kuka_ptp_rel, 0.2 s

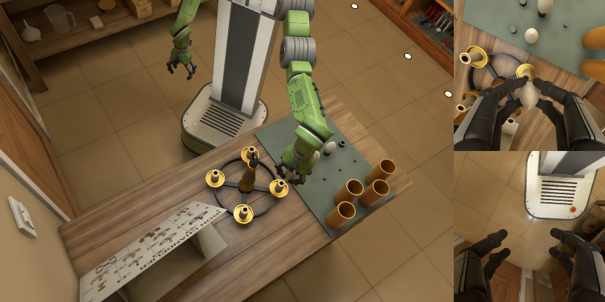R joints -9 -31 -9 104 159 76 73, 172 -185 702, 0 0 -100, -8 100 0, 70, tips 18 -43 147, 18 43 147, -18 43 147, -18 -43 147. L joints 28 37 29 38 132 131 7, 584 470 1025, -1 0 -100, 13 99 0, 10, tips 19 12 146, 18 -13 146, -18 -13 146, -18 13 146. Torso joints 828. Base. Camera 1132 437 2029, -45 -16 -88, -46 88 8

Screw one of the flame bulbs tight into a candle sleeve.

R: PTP_REL {A1 -0.05, A2 -0.08, A3 -0.01, A4 0.06, A5 0.02, A6 -0.09, A7 0.08}
R: GRIP(70.1)
L: PTP_REL {A1 -0.85, A2 1.97, A3 -4.32, A4 -0.37, A5 3.06, A6 -4.40, A7 4.74}
L: GRIP(0.0)
